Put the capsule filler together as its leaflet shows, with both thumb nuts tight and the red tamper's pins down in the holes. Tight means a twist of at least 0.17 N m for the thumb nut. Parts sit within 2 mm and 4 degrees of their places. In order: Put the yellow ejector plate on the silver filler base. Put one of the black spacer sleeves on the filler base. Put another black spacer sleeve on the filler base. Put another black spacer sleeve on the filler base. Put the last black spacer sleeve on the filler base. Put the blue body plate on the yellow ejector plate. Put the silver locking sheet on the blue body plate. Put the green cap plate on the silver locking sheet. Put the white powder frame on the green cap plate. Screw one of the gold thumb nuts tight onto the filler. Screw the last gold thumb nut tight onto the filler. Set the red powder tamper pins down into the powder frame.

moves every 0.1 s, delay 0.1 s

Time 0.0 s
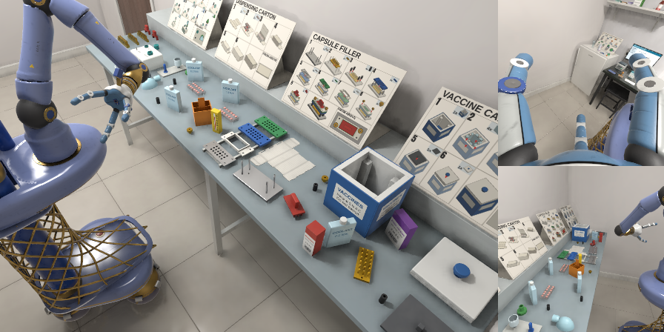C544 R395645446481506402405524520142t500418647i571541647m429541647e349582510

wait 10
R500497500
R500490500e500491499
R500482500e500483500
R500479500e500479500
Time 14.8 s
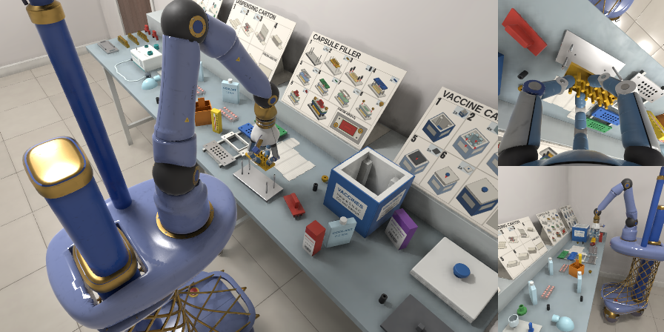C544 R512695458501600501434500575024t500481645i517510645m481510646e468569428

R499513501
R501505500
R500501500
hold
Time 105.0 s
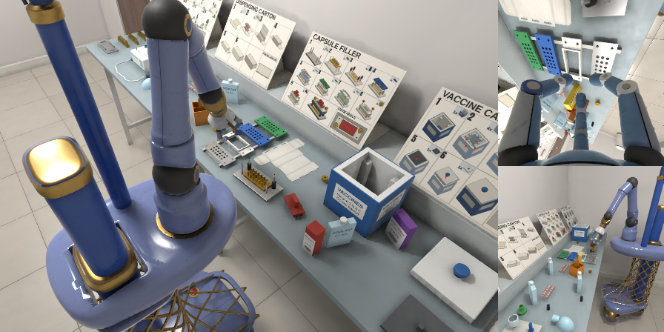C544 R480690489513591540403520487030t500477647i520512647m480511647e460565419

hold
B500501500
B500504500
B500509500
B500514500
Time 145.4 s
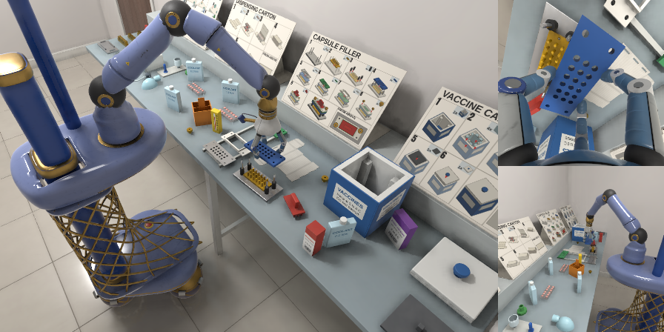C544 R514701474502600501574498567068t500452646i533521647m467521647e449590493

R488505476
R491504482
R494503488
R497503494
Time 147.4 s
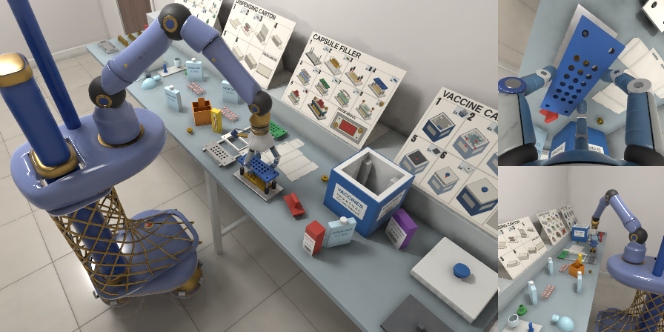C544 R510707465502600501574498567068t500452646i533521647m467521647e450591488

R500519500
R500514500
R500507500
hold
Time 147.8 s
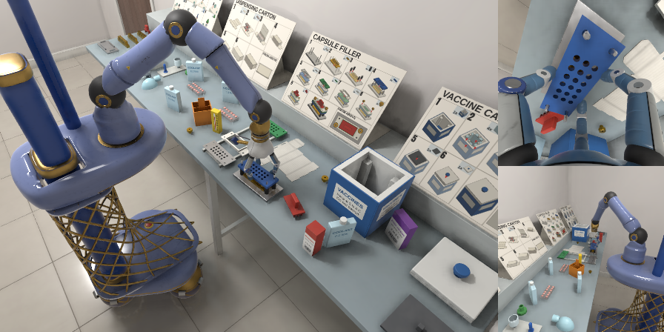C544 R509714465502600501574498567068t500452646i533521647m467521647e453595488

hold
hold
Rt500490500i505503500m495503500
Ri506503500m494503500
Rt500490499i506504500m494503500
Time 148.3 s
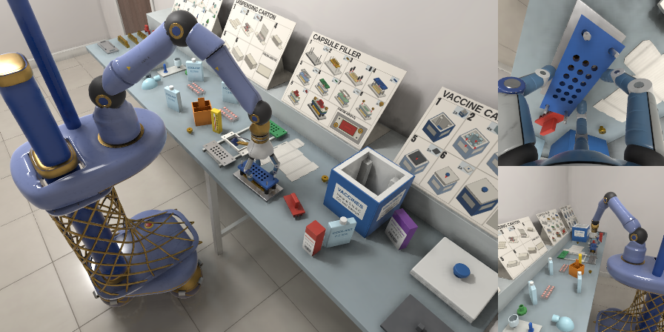C544 R510714465502600501574498567077t500446646i536522647m464523647e453595488

R500500500t500490499i504502500m496502500
Rt500495500i500499500m500499500
hold
Ri498498500m502498500
Rt500500501
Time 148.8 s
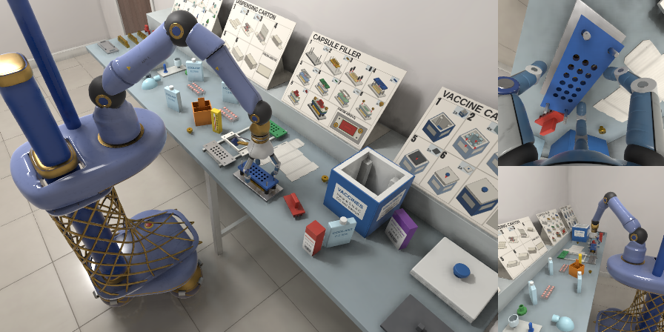C544 R510714465502600501574498567084t500438647i538522647m462522647e453595488

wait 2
R500485500
R498470501
R492462507500500497500
R486460513500501493500
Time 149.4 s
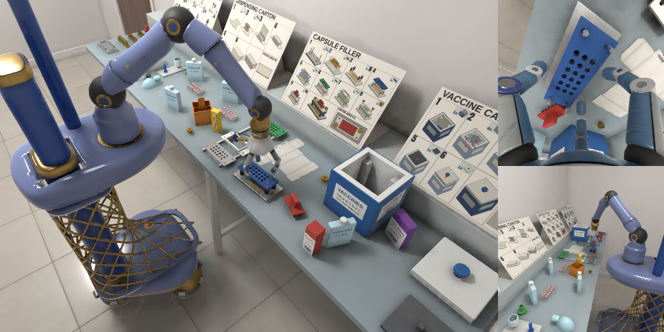C544 R509704466504600501574496567084t500438647i537522647m463522647e447587489

R477471522500501487500
R470485531500501484500
R465494536502501484500
R463498538503501487500
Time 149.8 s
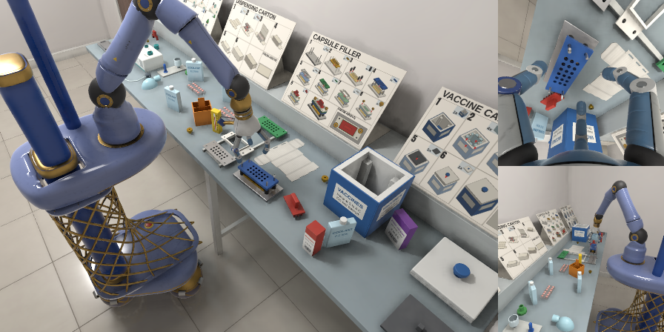C544 R499695476524597501573482566083t500438647i537522647m463522647e427572490

R462501538504501497500
R463505538504501508500
R467513537503501514500e499502524
R470521534502501517500
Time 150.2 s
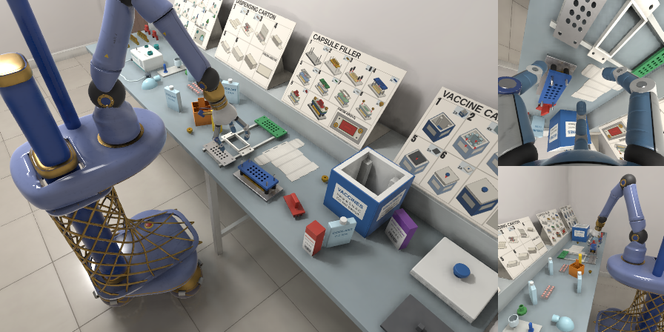C544 R482696493525597505574478564083t500438647i537522647m463522647e419569496

R477529527501501514500
R486534517501501509500
R493531508501501505500
R498524503
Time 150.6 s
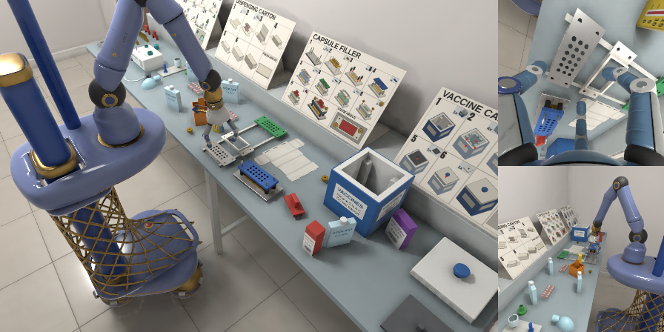C544 R473709503508600505578491562083t500438647i537522647m463522647e429575502

R500513500
R500505500
hold
hold
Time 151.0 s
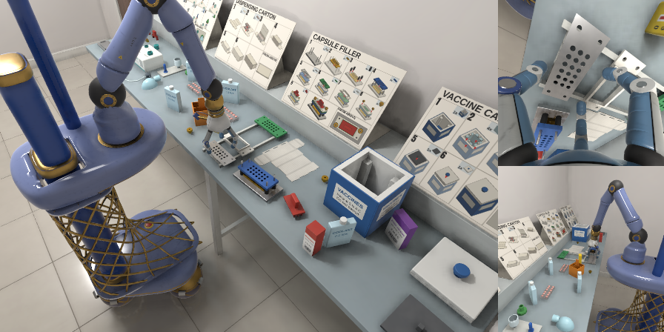C544 R472714503507600506578491562083t500438647i537522647m463522647e433577501

hold
R499504499
R499509499500501501500
R500513499
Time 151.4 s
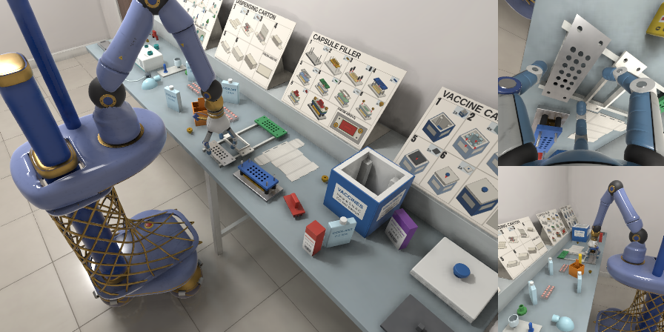C544 R472716503506600506578492561083t500438647i537522647m463522647e435578501

R501516499
R500513500
R500507500
R500503500
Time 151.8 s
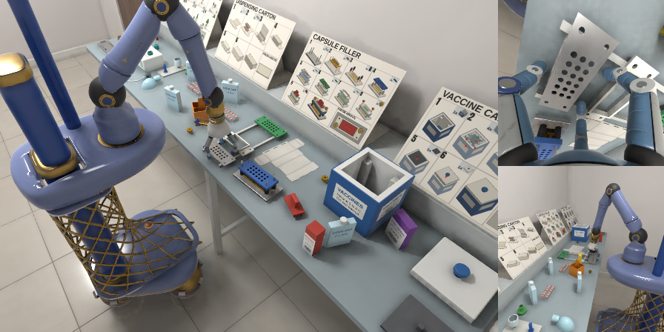C544 R472722503506600506579492561083t500438647i537522647m463522647e439582500

hold
hold
hold
Rt500512501i494496500m506496500
hold
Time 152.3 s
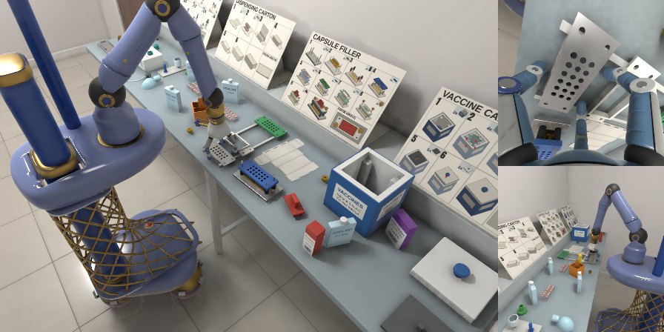C544 R472722503506600506579492561083t500438647i537522647m463522647e440582500

Rt500512500
Rt500511499i496497499m504497499
Rt500513499i496497499m504497499
Rt500513499i494495499m506495499
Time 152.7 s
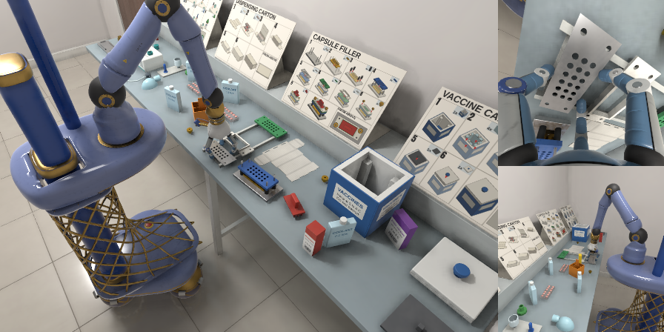C544 R472722503506600506579492561067t500450647i532519647m468520647e440582500

Rt500513499i495494499m505493499
Rt500513498i496492498m504491498
Rt500513498i496491498m504491498
R500501500499500500500t500513498
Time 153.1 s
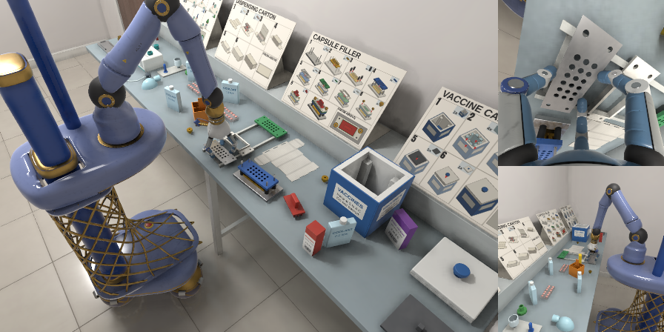C544 R472721503506600506579491561062t500453647i529519646m471519647e439582499

hold
Rt500495500i498495499m502496499
Rt500490500i505503500m495503500
Rt500490501
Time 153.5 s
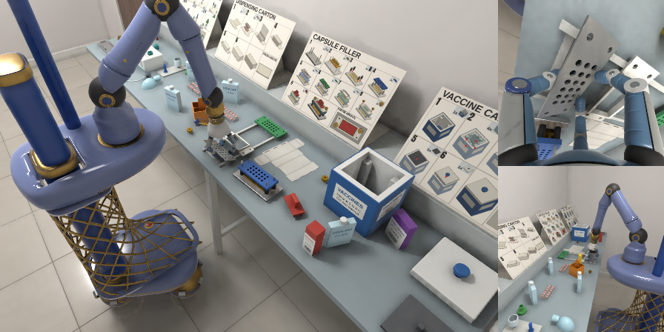C544 R472722503507600505579491561053t500459646i528514645m472514646e439582500

Rt500490500i505505501m495506501
Rt500490500i505505501m494505501
Rt500490499i506504500m494504500
Rt500490499m494502500
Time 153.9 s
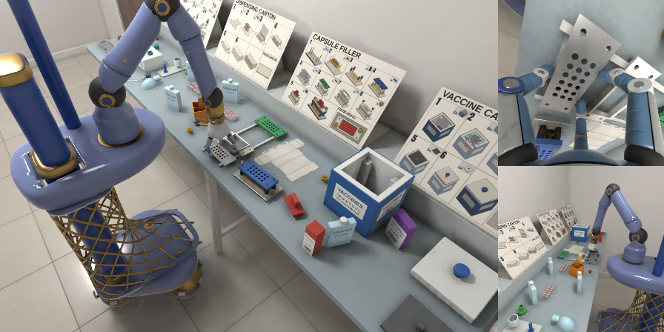C544 R472722503507600505579492561073t500445647i534520646m466520646e439582500

Rt500494500i504501500m497501500
Ri501500500m500500501
Ri500500501
Rm501500500
hold
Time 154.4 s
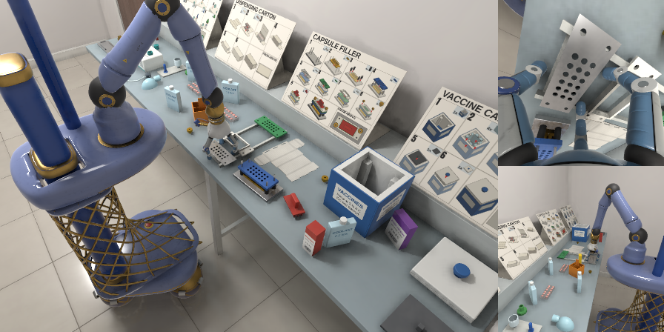C544 R472722503506600505579492561083t500437646i538522647m463521647e439582500

hold
R501500501500499500500
R501499502
R501499501
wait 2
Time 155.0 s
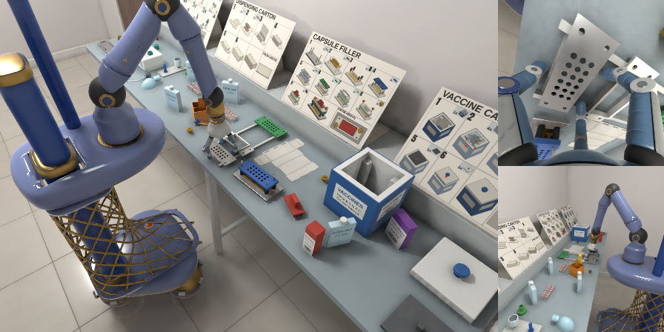C544 R472722503506600505578492562083t500437646i538522647m463522647e439582501

hold
Rt500512501i495497500m505497500
hold
Rt500512500i495497500m505497500
Rt500512499i495497500m505497500
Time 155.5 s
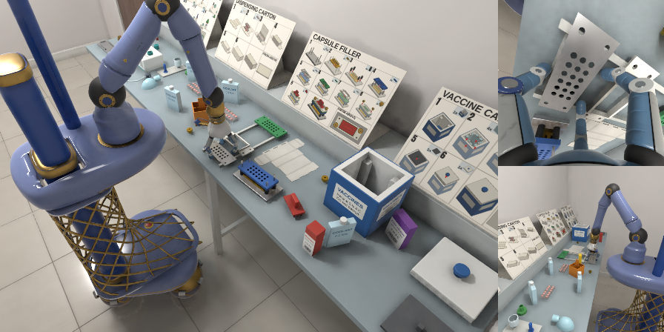C544 R472722503506600505578492562071t500447647i534520647m466519647e439582501

Rt500512499
Rt500512499i495496500m505497500
Rt500513499i495495499m505496500
Rt500513498i495493498m504494499
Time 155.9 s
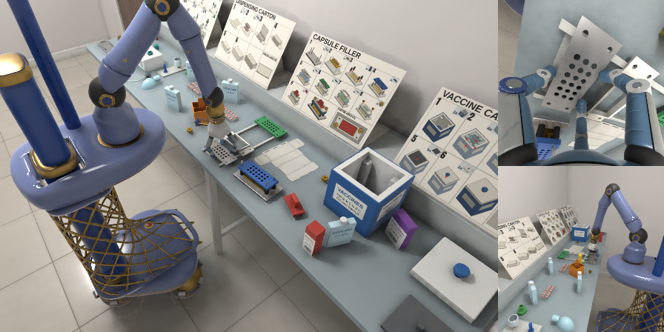C544 R472721503507600505578492562065t500452647i531520647m469520647e439582500

Ri495491498m504492498
R500501501499500501500t500513498m504491498
hold
R500501500
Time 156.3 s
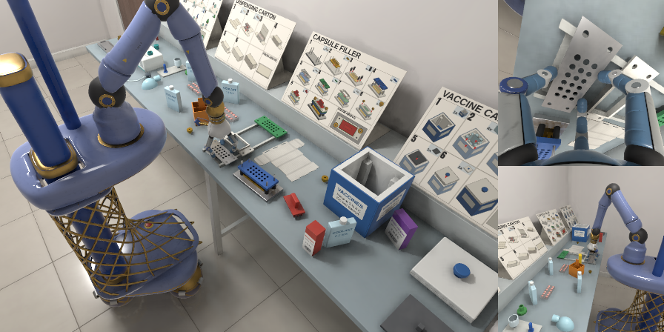C544 R472721503506600505578492562063t500453647i530519647m469520647e439582502

hold
R500498500
R500496500500500500500
R500495500
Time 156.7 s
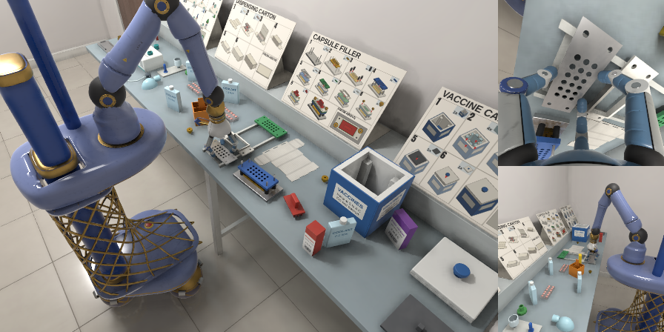C544 R472721503506600505578493562063t500453647i530520647m470520647e438581502

hold
R500498500
hold
hold
hold
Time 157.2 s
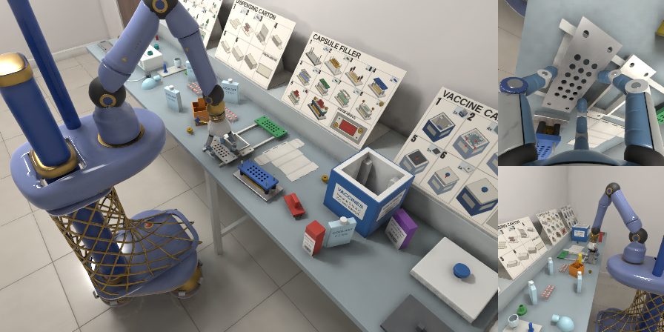C544 R472720503506600505578492562063t500453647i530520647m470520647e438581502

R500486500
R500472499500499499500
R502461497501499495500
R507456494502499492500
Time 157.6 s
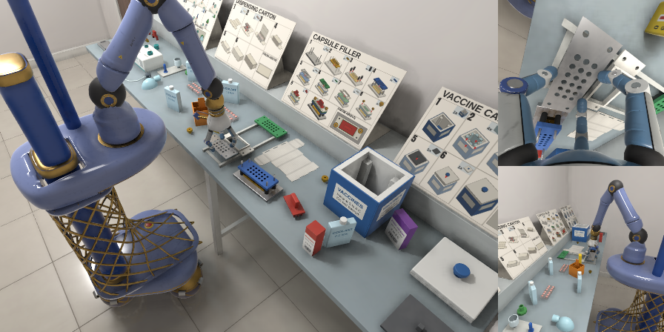C544 R473709503510599505577489563063t500453647i530520647m470520647e428574501

R515456489502499489500
R522461485501499487500
R531470481500499487500
R537479477499498489500
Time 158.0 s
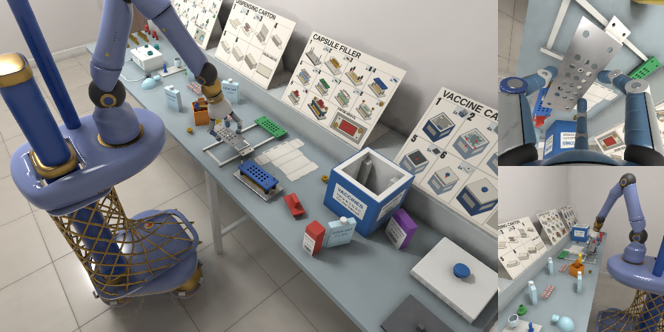C544 R484693497527596508573474564063t500453647i530519647m470520647e416567494

R542489475498498497500
R544495474498499505500
R545500474499499511500e543524507
R543503474499499514500
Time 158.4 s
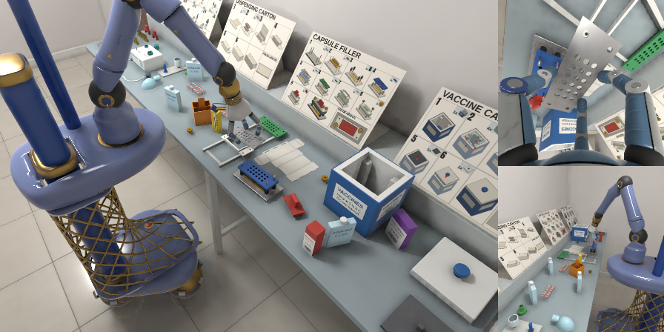C544 R503690486522597507572479566063t500453647i530519647m470520647e429574494

R538507478499499512500
R530511483500499508500
R518515489
R508517496500500500500
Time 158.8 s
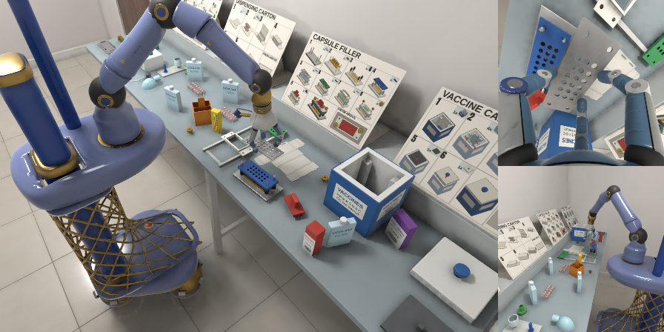C544 R515696478508599508573489567063t500453647i530519647m470520647e445586493

R502511500
R500504500
hold
hold
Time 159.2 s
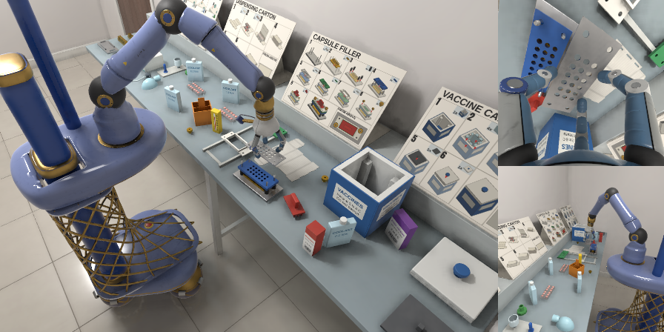C544 R516699478508599508573489567063t500453647i530519647m470520647e447588492

hold
R494503488
R488508476
R486509473
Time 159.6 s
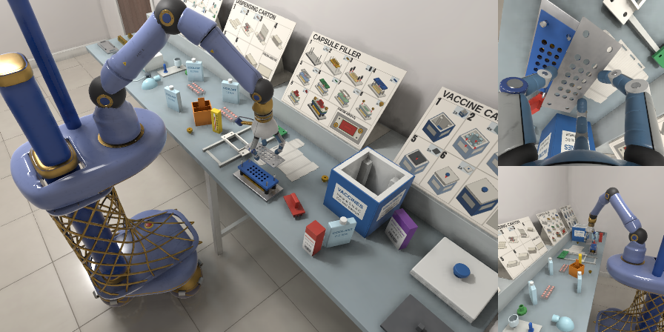C544 R513701473509599508573489567063t500453647i530520647m470520647e447587490

R488507476
R492504483
R494503488
R497503494
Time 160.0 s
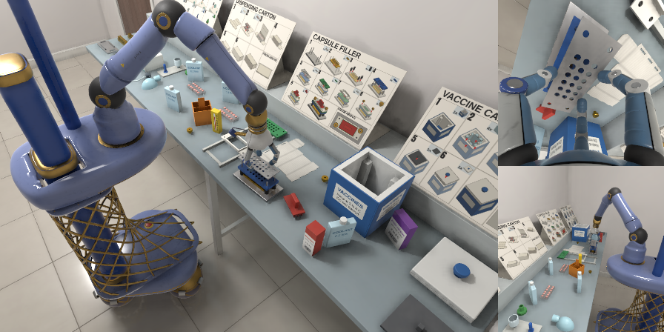C544 R509703465509599508573488567063t500453647i530519647m470520647e446587485

R499503498
R500502500
hold
hold
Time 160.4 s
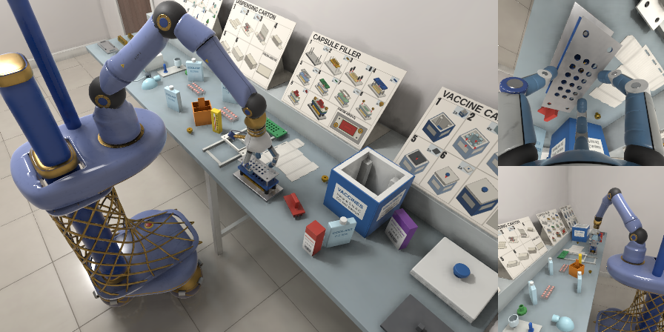C544 R509705465509599508573489567063t500453647i530519647m470520647e447588485

R500500500
R500501500
R500501500
R500501500
R500502500
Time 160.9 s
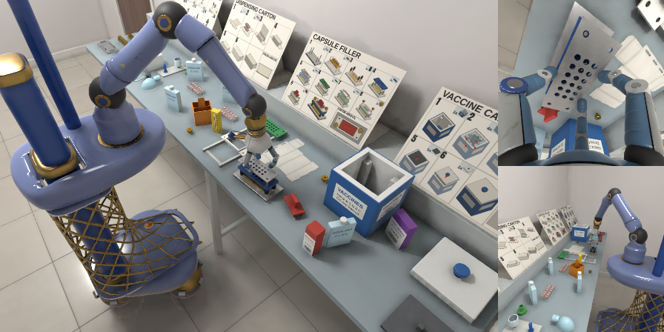C544 R509705465509599508573489567063t500453647i530519647m470520647e447588485

R500503500
R500506500
R500510500
R501511500
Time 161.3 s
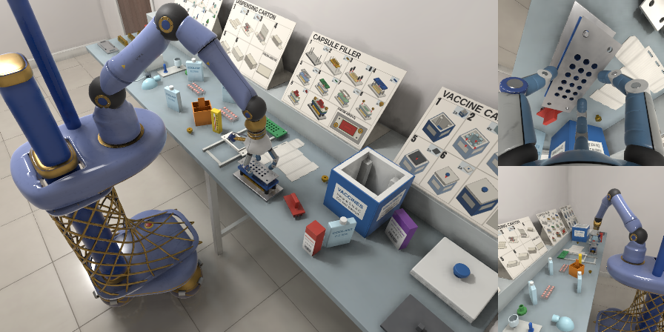C544 R509708465509599508574489567063t500453647i530519647m470520647e449590484

R500510501
R500508501
R500505500
hold
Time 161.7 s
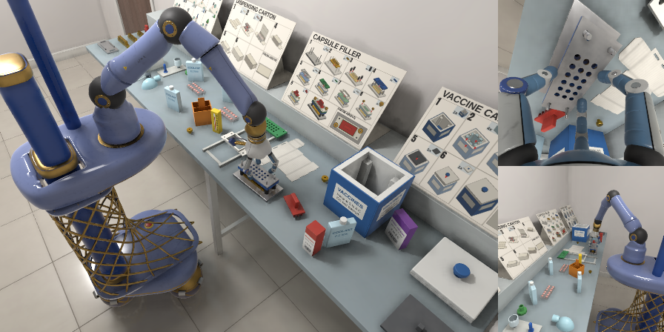C544 R509712465508599508574489567063t500453647i530519647m470520647e450591484

hold
Rt500490500i505503500m495503500
Ri506503500m494503500
Rt500490500
R500501500t500490499i506504500m496503500
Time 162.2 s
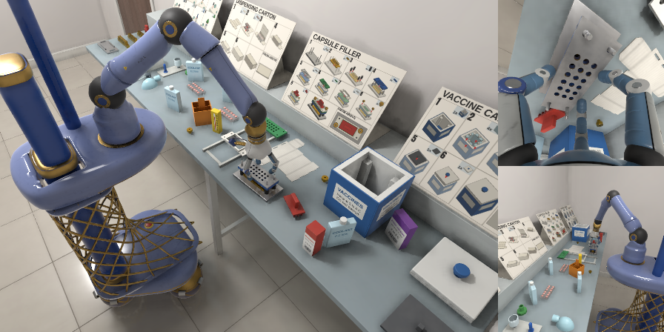C544 R509712465508599508574489567074t500445647i533521647m466521647e450592483

Ri503501500m498501500
Rt500495500i501500500m499500500
Ri500498500m499499500
hold
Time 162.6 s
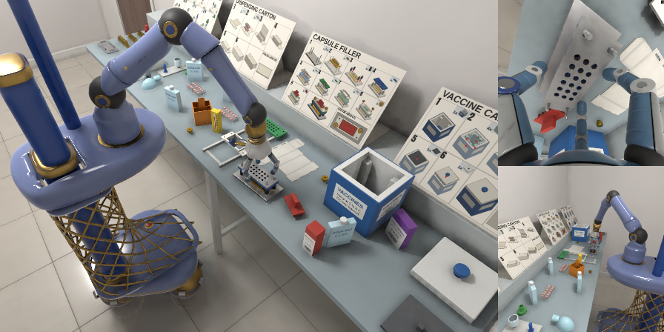C544 R509712465509599508574489567083t500437647i537522647m463522647e451592484

Rt500501500i500499500
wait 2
R499485500
R500470502
R504463513501500496500
R510465526502501492500
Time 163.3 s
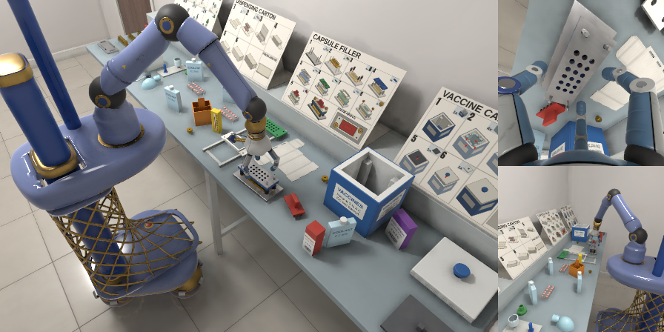C544 R510704466510599508573488567083t500438647i537522647m463522647e445586485

R514476535503501487500
R516487541505500484500
R515493541508500483500
R514496542509500483500
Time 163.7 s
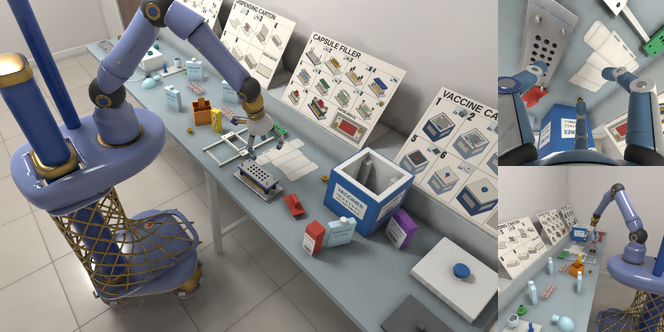C544 R516695482529595513570469565083t500438647i537522647m463522647e438579486

R514497545510501484500
R513499549510501488500
R512499552507500496500
R510500554504500505500
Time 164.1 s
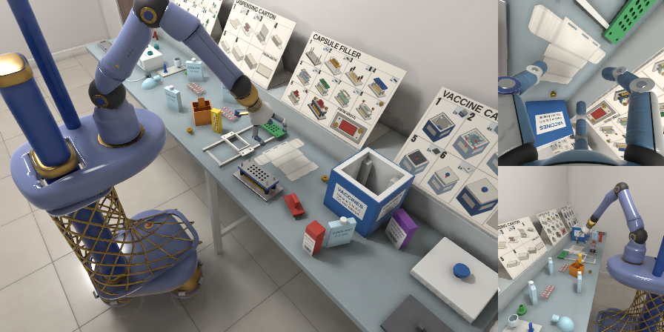C544 R522694502547585525563448558083t500438647i537522647m463522647e438580483

R508502554500500512500
R506504547495500516500e508519569
R504505542492500517500
R503507540490501517500
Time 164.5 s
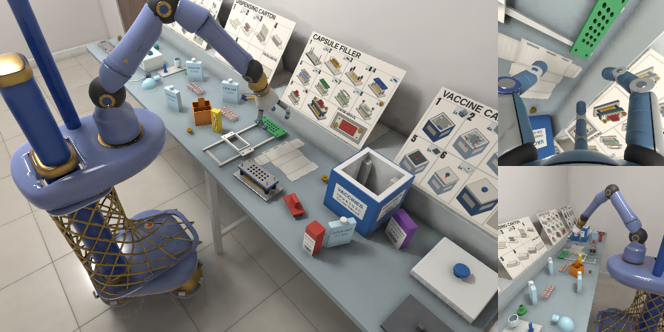C544 R525695524530593522571463560083t500438647i537522647m463522647e442588510

R502511537489501516500
R501517537489501515500
R501525531490501512500
R501531524492501509500
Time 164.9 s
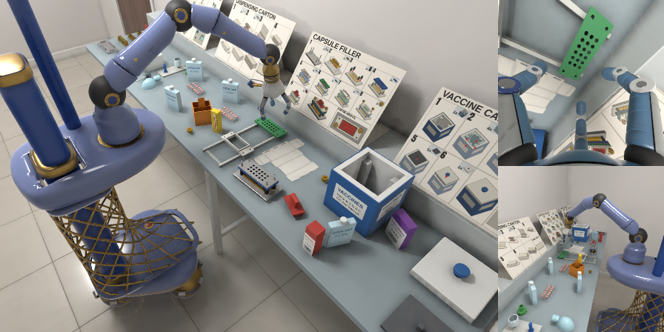C544 R525702540507600506578491563083t500438647i537522647m463522647e449605526

R501530514496501505500
R500524505
R500513501500500500500
R500505500
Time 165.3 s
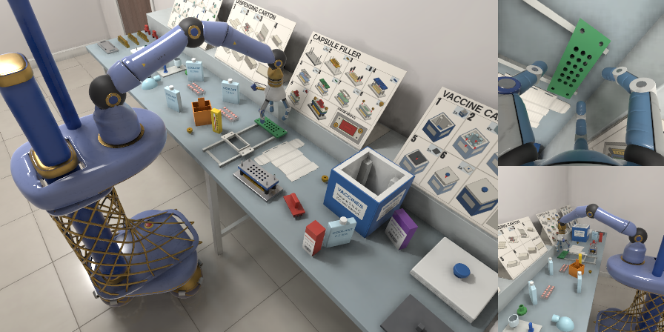C544 R525713545500600500578500562083t500438647i537522647m463522647e452616529

hold
hold
R501506500
R502514500501501500500
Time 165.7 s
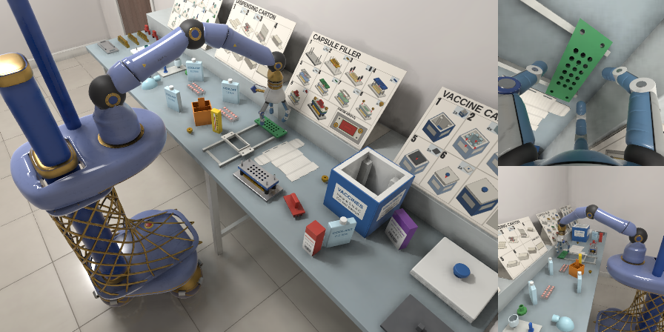C544 R525714545500600500578500562083t500438647i537522647m463522647e453617529

R502519500
R501519500500500500500
R500514500
R500508500
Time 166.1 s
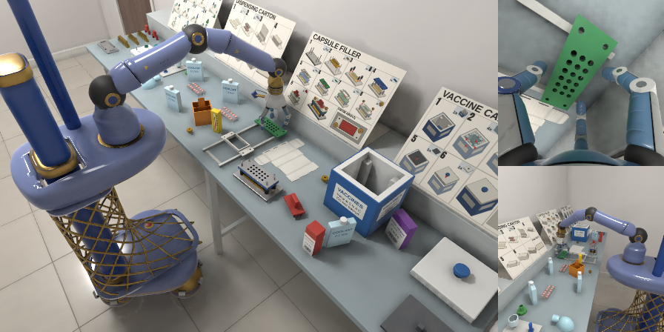C544 R525722545499600500579500562083t500438647i537522647m463522647e455621529

hold
hold
hold
Rt500512501i494496500m506496500
R500500500
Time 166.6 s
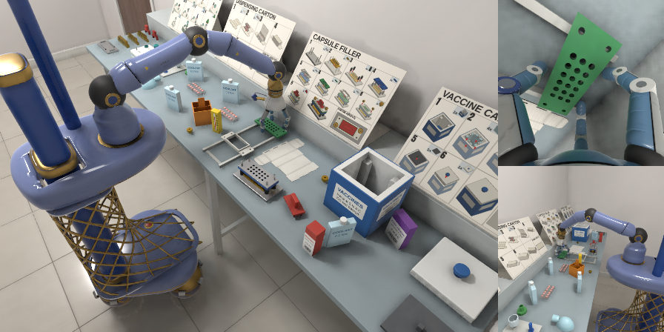C544 R526723545500600500579500562082t500438647i537522647m463522647e455622529

Rt500512500m506496499
Rt500512499i496497499m504498499
Rt500512499i494496499m506496499
Rt500513499m506495499
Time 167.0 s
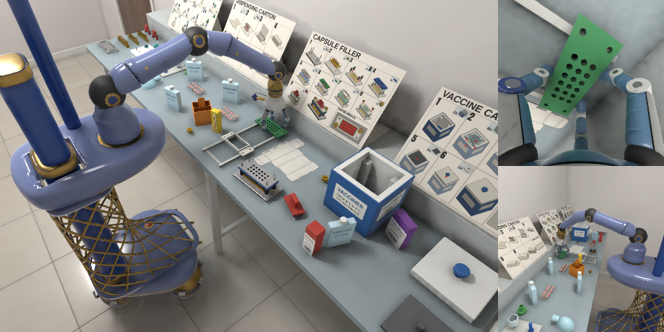C544 R526723545500600500579500562068t500450647i532520647m468520647e455622529

Rt500513498i494494498m505493498
Ri495492498m505491498
Rt500513498i496491498m504491498
Ri496491498
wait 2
R500485500
